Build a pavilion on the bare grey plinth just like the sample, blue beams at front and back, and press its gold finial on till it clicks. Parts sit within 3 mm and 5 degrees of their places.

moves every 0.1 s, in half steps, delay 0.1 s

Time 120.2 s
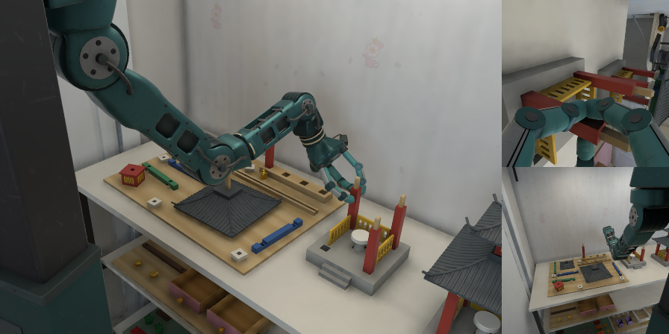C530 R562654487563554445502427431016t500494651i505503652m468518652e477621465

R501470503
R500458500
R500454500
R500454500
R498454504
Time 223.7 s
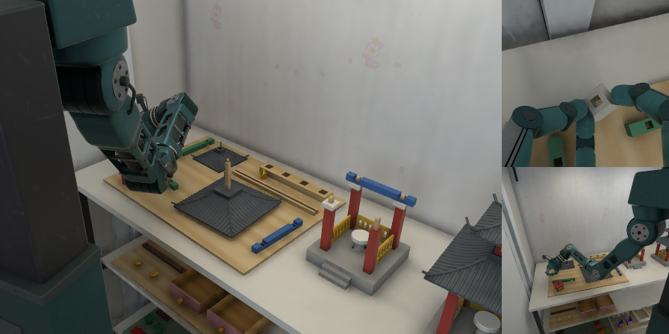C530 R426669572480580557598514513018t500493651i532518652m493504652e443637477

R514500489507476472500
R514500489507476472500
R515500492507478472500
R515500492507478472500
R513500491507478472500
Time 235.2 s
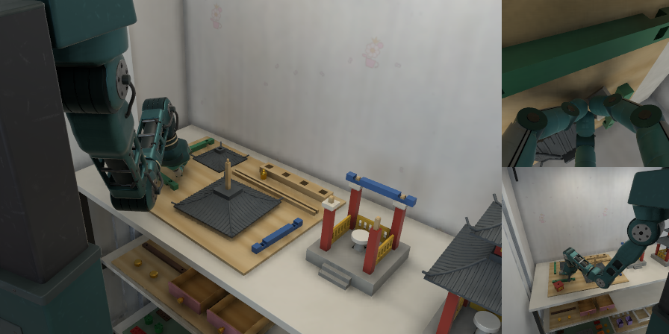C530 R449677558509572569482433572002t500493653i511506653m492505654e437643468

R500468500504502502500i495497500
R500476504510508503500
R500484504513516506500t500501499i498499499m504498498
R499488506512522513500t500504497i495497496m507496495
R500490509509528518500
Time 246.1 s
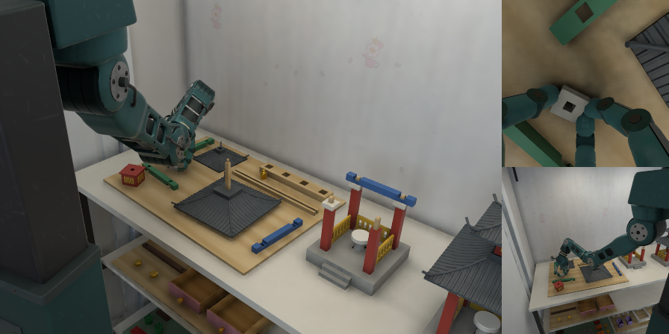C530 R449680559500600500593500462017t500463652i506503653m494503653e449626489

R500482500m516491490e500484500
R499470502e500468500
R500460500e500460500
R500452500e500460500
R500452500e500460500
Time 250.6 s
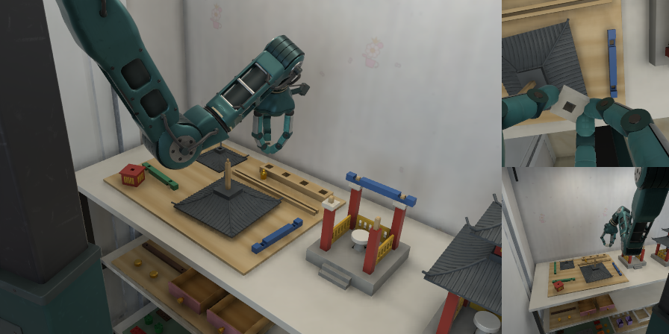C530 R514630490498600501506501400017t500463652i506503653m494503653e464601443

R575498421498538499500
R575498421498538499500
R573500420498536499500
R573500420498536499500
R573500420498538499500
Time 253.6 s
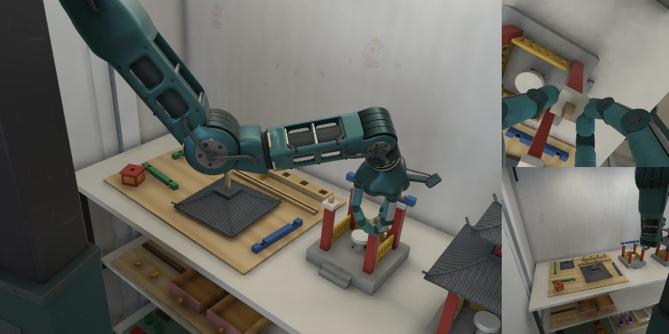C530 R559646442499600500433499426017t500463652i506503653m494503653e482594429

Rt500492500
Rt500491500
Rt500491500
Rt500493500
Rt500498500
Rt500501500
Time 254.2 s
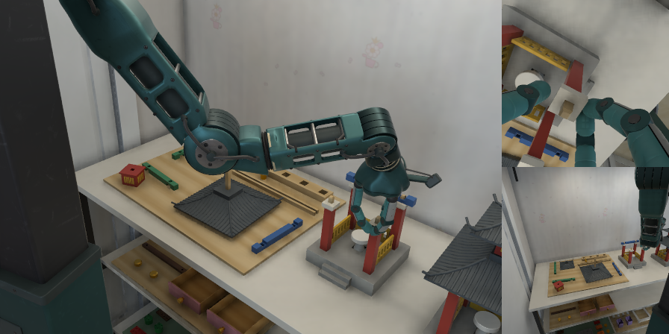C530 R559646442499600500433499426023t500453652i505503653m494503653e482594429

hold
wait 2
R497500496
R496498496
R495490497
R496480498
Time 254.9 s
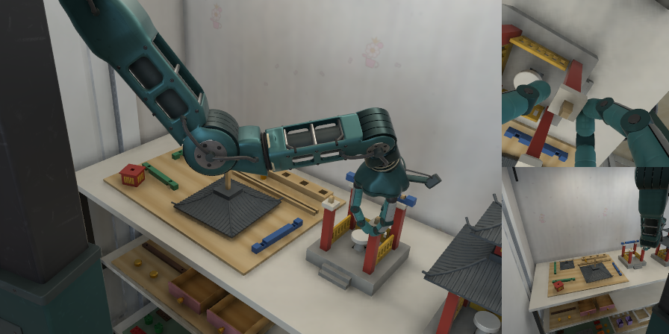C530 R558646441499600500433500426023t500454652i505503653m494503653e481594428

R500470500
R498464499500498500500
R487456500500492500500
R470454501499484502500
R454468502499474502500
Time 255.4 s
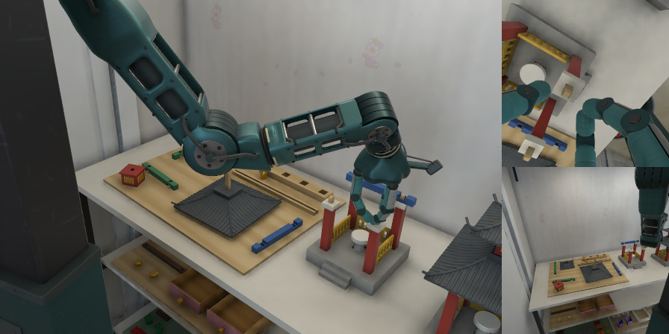C530 R556636441499600500436500423023t500454652i505503653m494503653e481594428

R446488504500466500500
R445502508500462500500
R448510514499462502500
R453516519501464503500
R456520521502464501500
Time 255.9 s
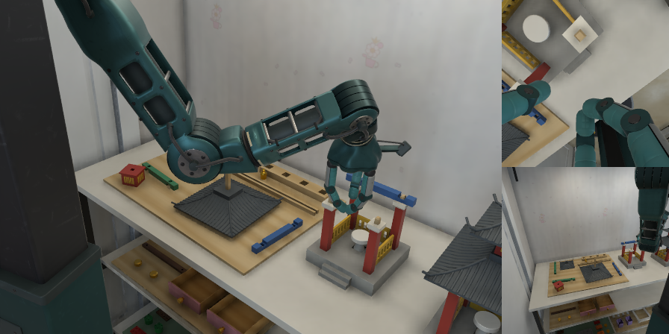C530 R544634443500600499461499408023t500454652i505503653m494503653e475598428

R459522524500462500500
R462522528499462502500
R462524530501464503500
R465526529502464501500
R466528532500464500500
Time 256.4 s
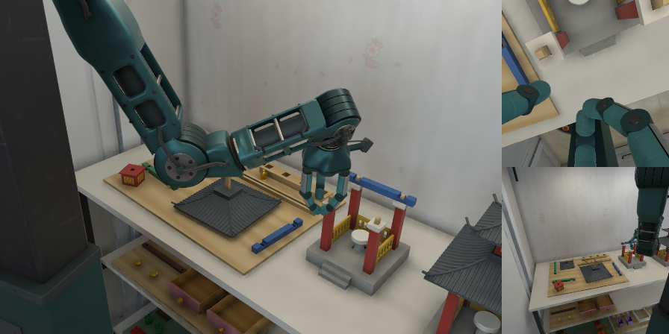C530 R532641450500600500498499400023t500454652i505503653m494503653e468601430

R468528533500464500500
R470528534500462500500
R470528537502462501500
R473528540502464501500
R478528545500464500500
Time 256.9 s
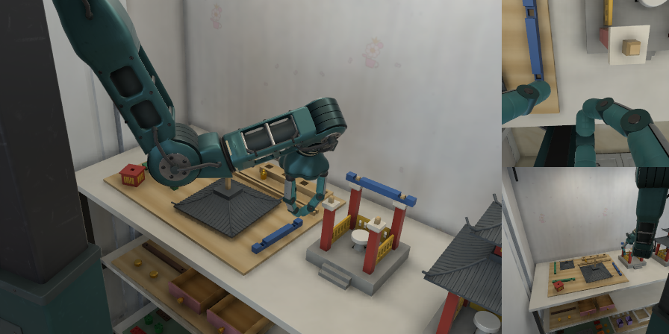C530 R523648460500600500533500406023t500454652i505503653m494503653e465602434

R481530546500464500500
R486532551500464500500
R490540555500464500500
R493548555502466501500
R496550538502476501500
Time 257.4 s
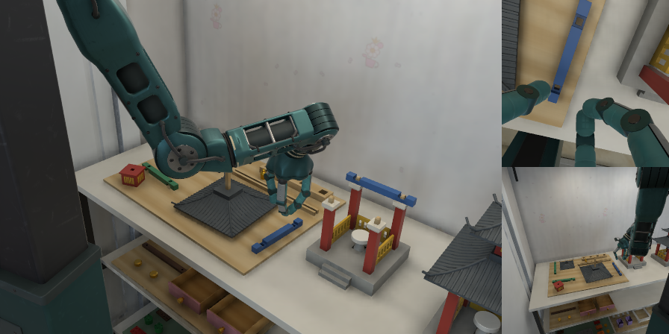C530 R519658474500600499563499422023t500454652i505503653m494503653e468600440

R497548519500488500500
R499528506
R499508502
R500500500
hold
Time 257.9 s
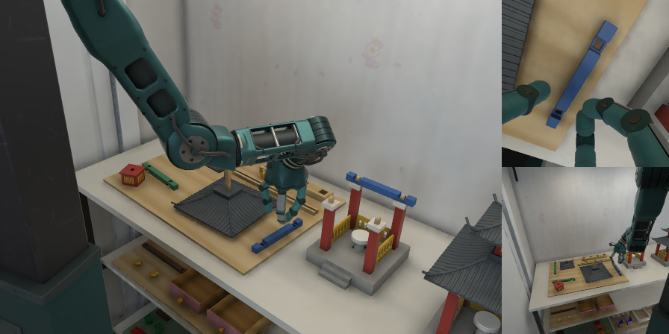C530 R518666478500600499569500428023t500454652i505503653m494503653e470599442

Rt500507501i503502500m498501500
hold
Rt500507501i502501500
Rt500506500i500500499m500500499
hold
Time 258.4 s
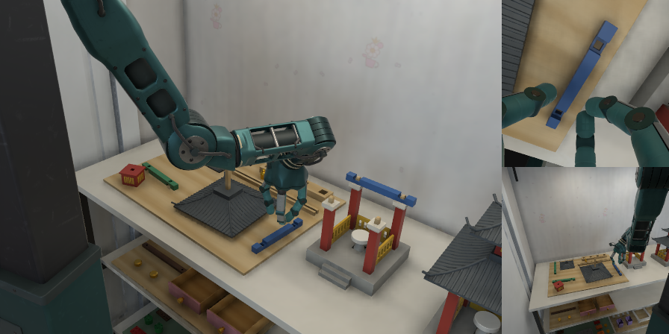C530 R518666478500600499569500428021t500462653i508505653m492504653e469599442

hold
hold
hold
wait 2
R502516501
R503534499
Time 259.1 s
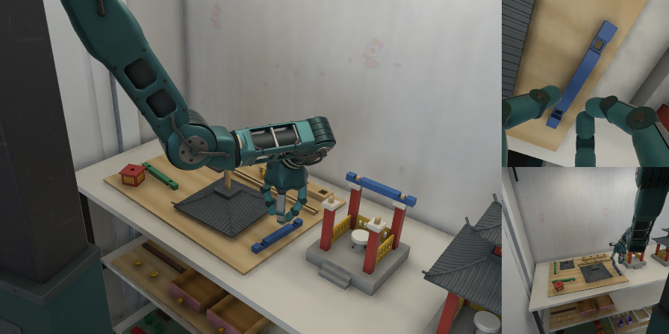C530 R518668478500600500569500428019t500465653i508505653m492504653e470599442

R503544499
R503546499503500499500
R502542501
R500532500
R498520504
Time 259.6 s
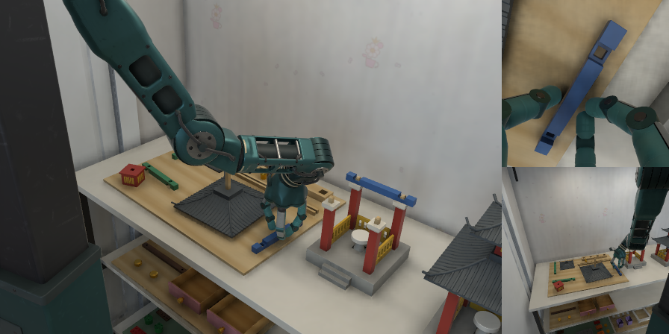C530 R519679478500600501569500428019t500465653i508505653m492504653e473597443

R496510504
hold
R497500501
hold
hold
Rt500504500i497499500m503498500
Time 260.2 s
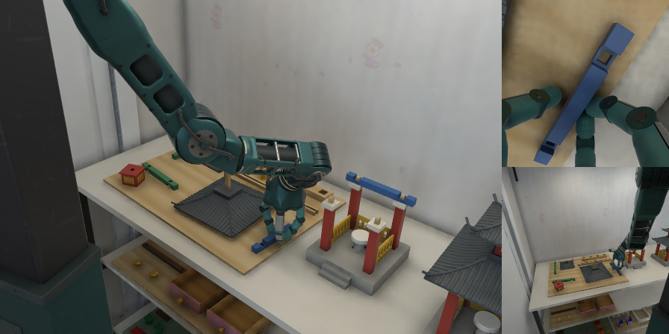C530 R518680478500600501569500428019t500465653i508505653m492504653e473597443

Rt500506500i496498500m504498500
Rt500506500
Rt500506499
Rt500506500
Rt500506500
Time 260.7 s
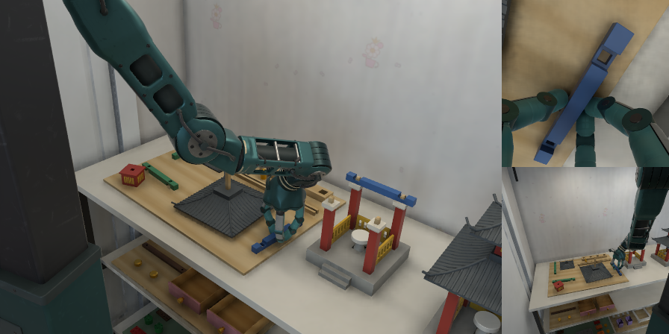C530 R518680478500600501569500428012t500472653i507504654m493504654e473597443

Rt500503499i493496496m507496496
Rt500507496i487493492m513493492
Rt500512494i482489487m518489487
Ri481489487m519489487
Rt500512495
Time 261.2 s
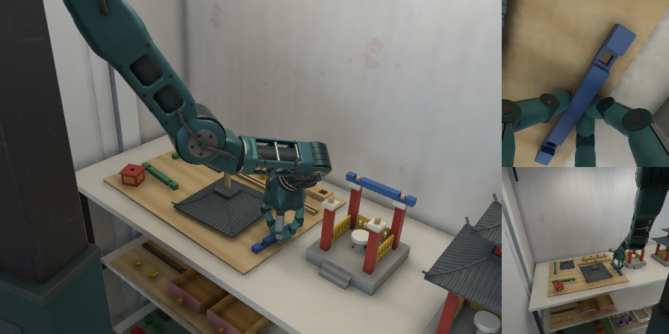C530 R518680478500600501569500428008t500475652i506503653m494503653e473597443

R500494500
R499486497
R493470479500508500500
R486452457500518500500
R480446436500528500500
R482446428497534501500
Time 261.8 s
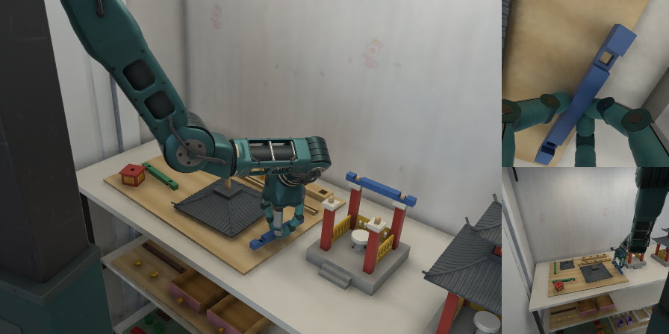C530 R516672472500600501562500422008t500476652i506503653m494503653e464603437

R488450431497536501500
R496454437498538499500
R504456448498538499500
R509456455499538502500
R514458462499538502500
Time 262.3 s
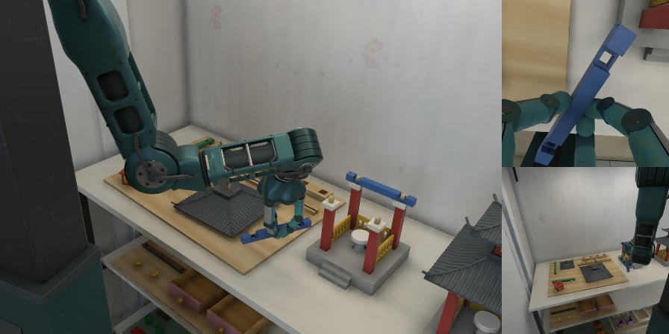C530 R515660457501600500536500407008t500476652i506503653m494503653e455606431

R521458468497538501500
R525458472498536499500
R526456475498536499500
R526458479498536499500
R530458481498538499500
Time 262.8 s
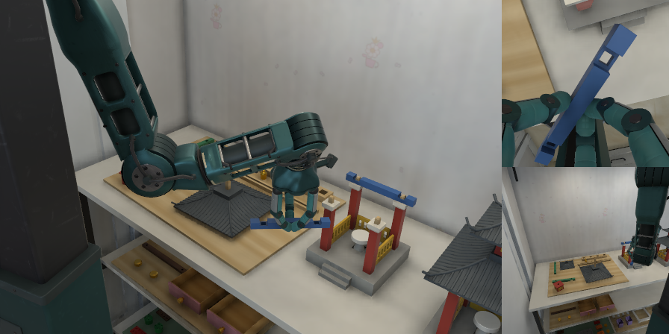C530 R521647447500600499498499400008t500476652i506503653m494503653e457605429

R534458486498538499500
R538460490497536501500
R542462496500536500500
R548464502500536500500
R555468510498538499500
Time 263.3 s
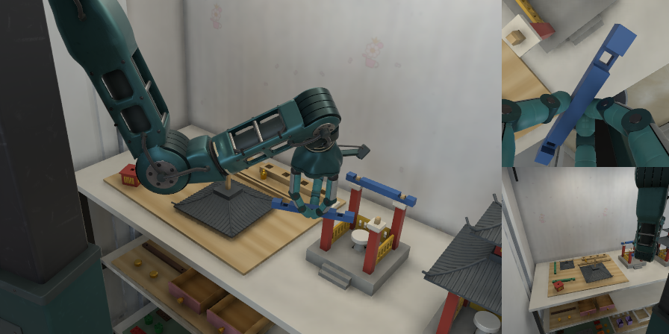C530 R530637445499600498467498406008t500476652i506503653m494503653e463603429

R562474520498536499500
R568484530498536499500
R568496534498532499500
R549516527499522497500
R526530515499512497500
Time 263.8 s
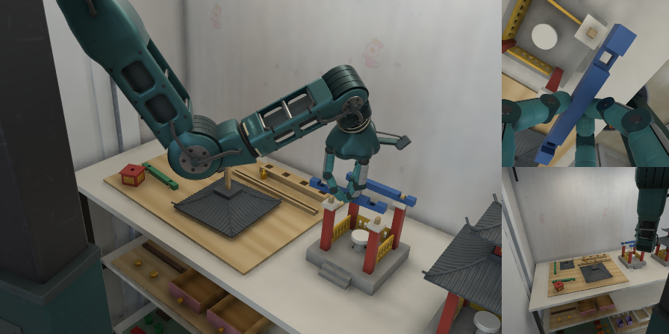C530 R548632451498600497436497423008t500476652i506503653m494503653e477597433

R508524506
hold
hold
R498500499
hold
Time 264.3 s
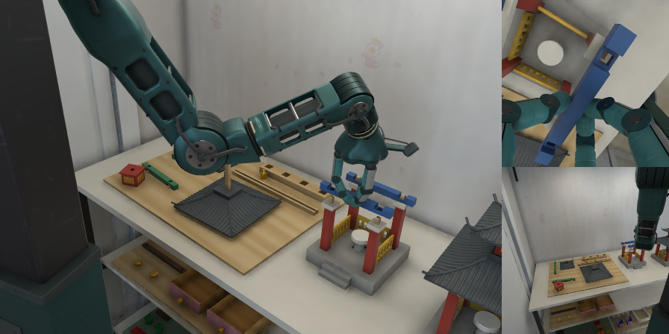C530 R550636452499600497433497426008t500476652i506503653m494503653e476597434

hold
R499504497502500501500
R499508497504500502500
R499510497
R500510500
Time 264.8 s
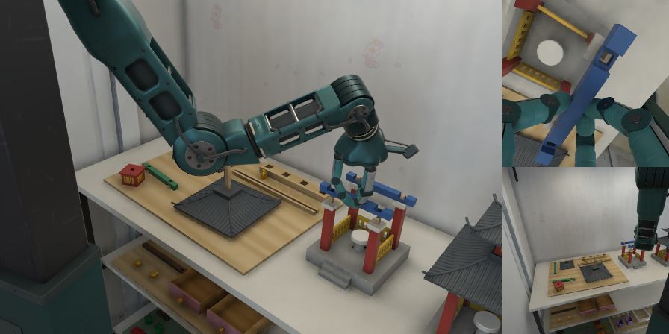C530 R550637452498600498433497426008t500476652i506503653m494503653e476597433

R500510500
R500510500
R500514500
R500516500
R500514500
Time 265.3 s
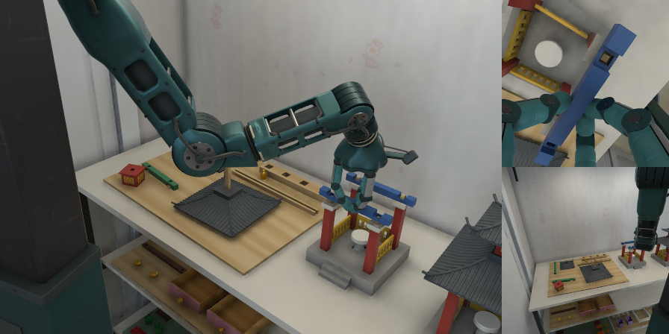C530 R550640452498600498433497426008t500476652i506503653m494503653e476597433

R500510500
hold
hold
Rt500493500
Rt500494499
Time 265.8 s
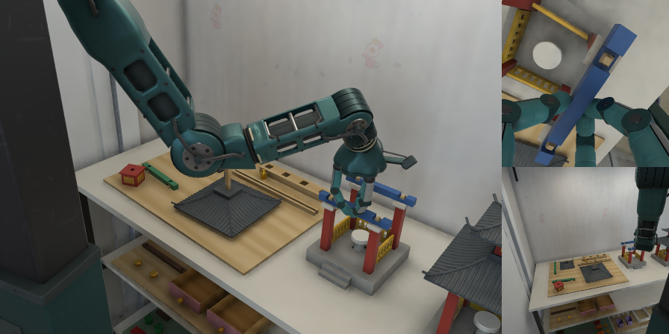C530 R550642452498600498433497426008t500476652i506503653m494503653e475598433

R500500500t500495499
Rt500494500
hold
Rt500497502
hold
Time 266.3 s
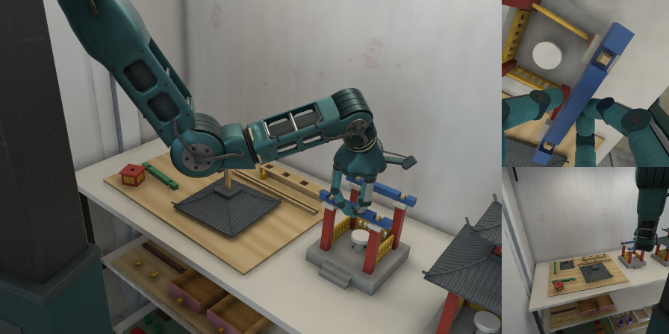C530 R550643452498600498433498426015t500465652i505503653m495503653e475598433

Rt500500501
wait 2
R496500498
R494498495
R496490496
R499480497
R500476500
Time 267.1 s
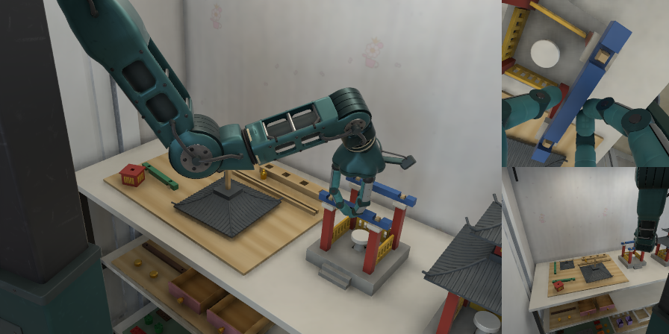C530 R549641451498600498433498426015t500465653i505503653m495503653e475598433

R500476500
R500486500
hold
hold
Rt500507501i500500499m500500499
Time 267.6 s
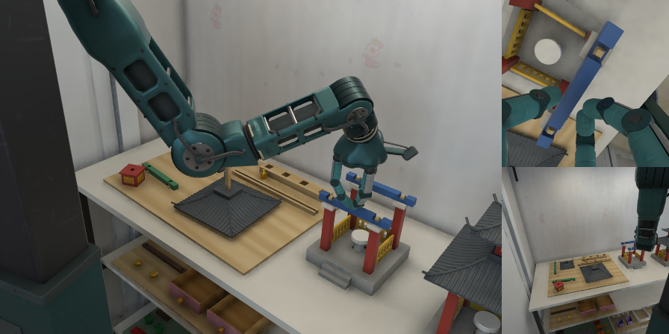C530 R549637451498600498433498426015t500465653i505503653m495503653e475597433

Rt500504502i504502500m498501500
Rt500504502
Rt500504502i504502500
Ri504502500
Rt500505501i504502500
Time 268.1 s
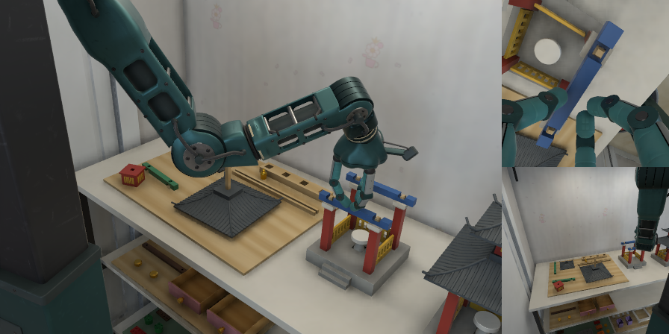C530 R549637451498600498433498426015t500473656i511506653m493504653e475597433

Rt500507500i504502500
Rt500508500i504502500
Rt500509499i504502500
Rt500510498i504502500
Rt500510497i504502500
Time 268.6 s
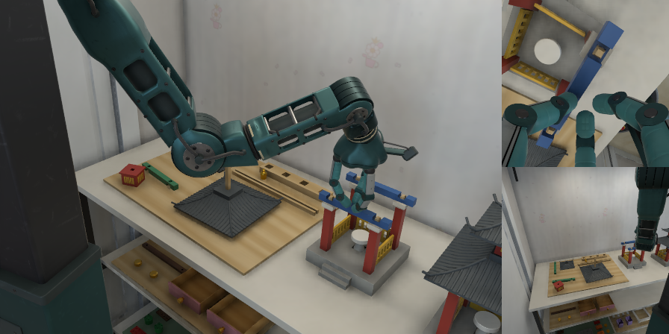C530 R549637451498600498433498426011t500485655i516509653m493504653e475597433

Ri504502500
R496498503i504502499
R485484513500494500500i504502499
R470472525502486501500i504502499
R449474544501474503500i505503500
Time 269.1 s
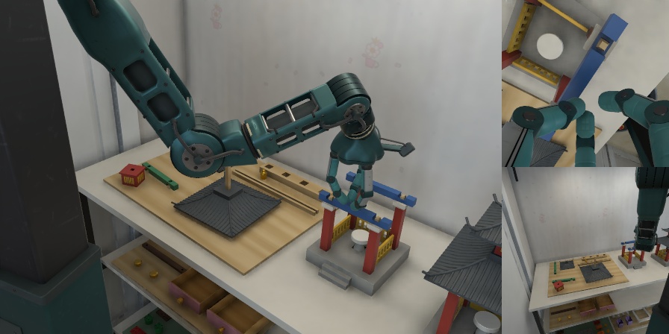C530 R547635453498600498436498424011t500491653i521512652m493504653e475598433

R430484559501466503500i506503501
R422492566501462503500i506503501
R422496566501462503500
R422498566502462505500
R422498566502462505500
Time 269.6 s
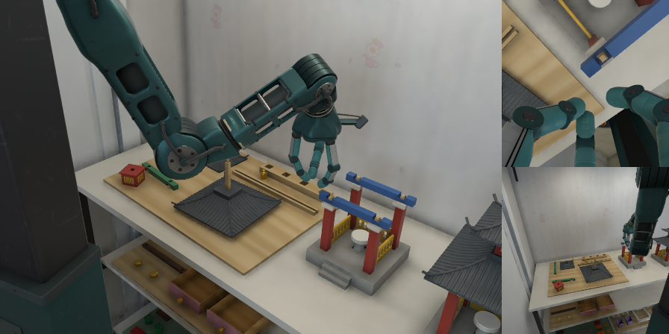C530 R528632469497600498463497407017t500491653i528516652m493504653e467601437

R422498566503464504500
R422498566503464504500
R423498564502462505500
R422496566502462505500
R422498566503462504500
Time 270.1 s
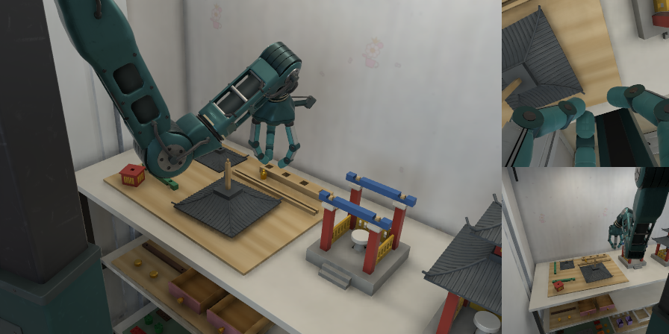C530 R504631489494600498502498400017t500491653i528516653m493504653e458604443

R423498564503462504500
R423498564503462504500
R422498566501464503500
R422498566500464504500
R423496564502462505500
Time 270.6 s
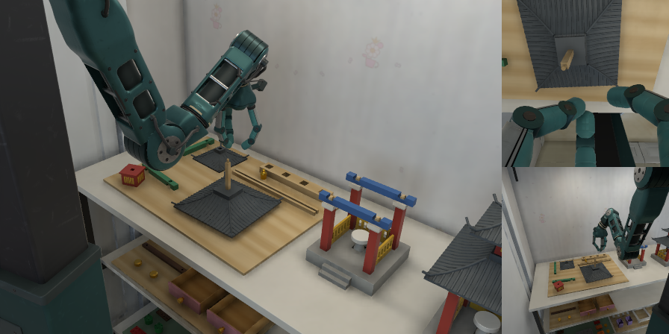C530 R483630506493600496536499407017t500491653i528516653m493504653e454603449

R423496564503462504500
R422498566503464504500
R424498567503464504500
R422498566502462505500
R423496564503462504500
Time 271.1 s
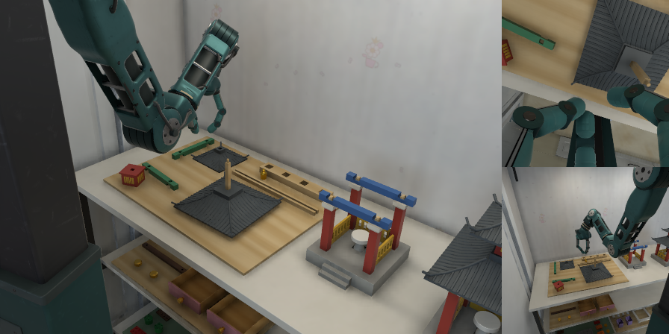C530 R462630524492599494567501426017t500491653i528516653m493504653e451600461

R422496566503464504500
R422496566503464504500
R423498564503462504500
R423500564503462504500
R426502563503464504500
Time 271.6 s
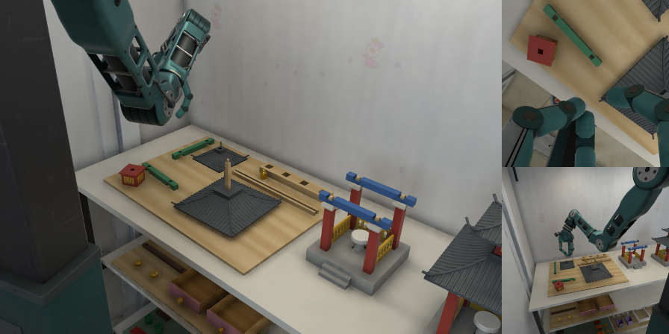C530 R440629542492599492589504454017t500491653i528516653m493504653e446592477

R441508551503472504500
R460516536503482504500
R480512517501490503500
hold
hold
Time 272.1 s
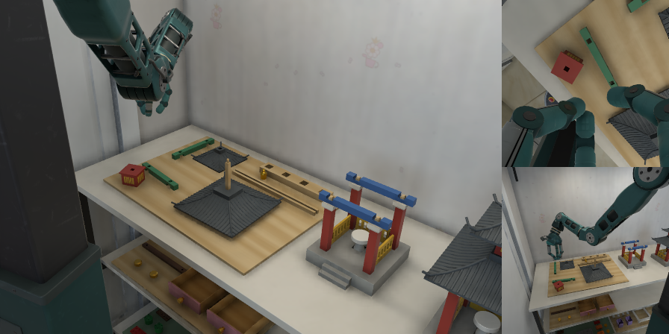C530 R431632550491599492595506469017t500491653i528516653m493504653e443586485

R501500498
hold
R500508500e499508497
R500520500e499520497
R500534500e500534500
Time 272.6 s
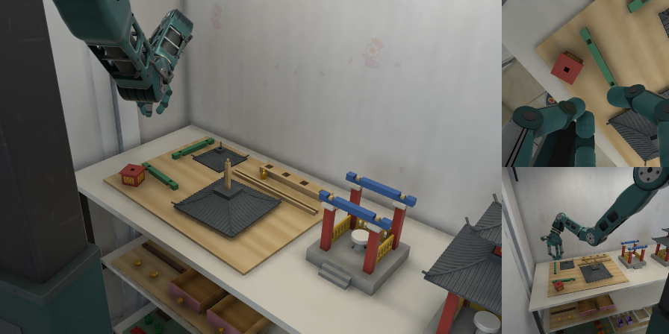C530 R431634550491599492595506468017t500491653i528516653m493504653e443588485

R500544500e500544500
R500552500e499546497
R500552500e499544497
R500548500e499544497
R500542500e500544500
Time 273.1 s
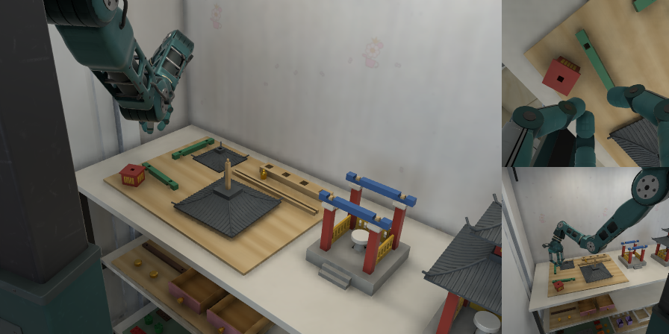C530 R431647550491599492595506468017t500491653i528516653m493504653e443600484

R500542500e500544500
R500540500e500544500
R502544501e500544500
R500544500e500544500
R500542500e500544500
